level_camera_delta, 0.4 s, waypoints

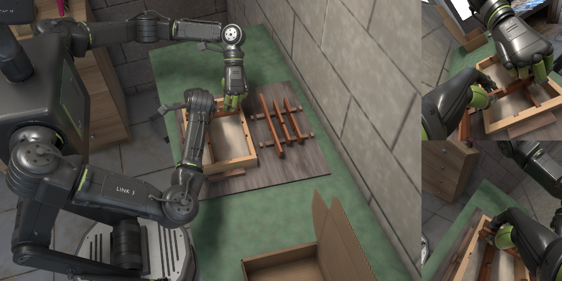R -155 937 860, -8 99 14, -16 -16 97, 2, tips 15 37 124, 24 54 125, 6 54 125, -10 42 56, -22 42 51. L -43 933 877, -21 97 -14, -18 11 98, 2, tips 15 -37 124, 24 -54 125, 5 -54 124, -11 -43 56, -22 -42 51. Base. Camera 1021, -8 78 62, 99 10 0

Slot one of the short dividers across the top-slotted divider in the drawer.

R500504499503499502498t502524490i497486494m500487493r500500500l501499501 L500505500503498501498t503475489i497512495m500512494r500500500l501501500 B500500500
